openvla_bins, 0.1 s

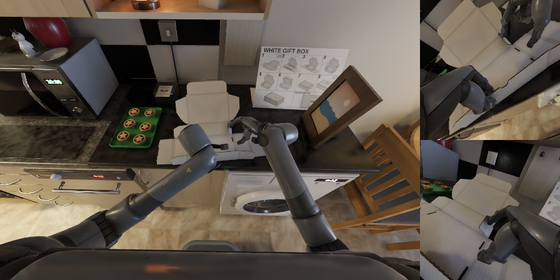R 120 -28 700, -42 43 80, -26 -90 35, 67, tips 17 6 123, 27 89 125, 6 89 124, -13 40 67. L -30 62 637, 2 71 70, 6 70 -71, 0, tips 16 -36 123, 24 -50 123, 6 -49 122, -14 -43 56. Base. Head 1 52. Camera 590, 0 -61 -79

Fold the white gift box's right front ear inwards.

136 130 114 129 128 126 197 128 128 128 128 127 128 128 128 128 128 128 128 128 128 128 128 128 128 1 128 128 128 128 128 128 128 128 128 128 128 128 128 128 128 128 128
